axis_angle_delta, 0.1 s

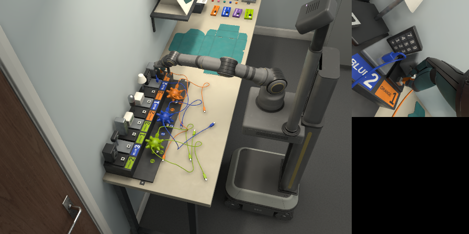R 687 -83 116, 0 -37 -93, 99 -13 5, 0, tips 8 35 103, 13 51 106, 6 38 53. Base. Camera 105 1312 1491, 23 -60 -77, -96 -27 -7

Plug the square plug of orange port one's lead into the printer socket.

position: -0.2 -0.3 -1.6; rotation: 0.25 0.95 -0.17 1.1; thumb: 1.1 3.8 -2.7; index: 1.1 -4.3 -3.2; middle: 0.0 0.0 0.0
base: 0.0 0.0 0.0
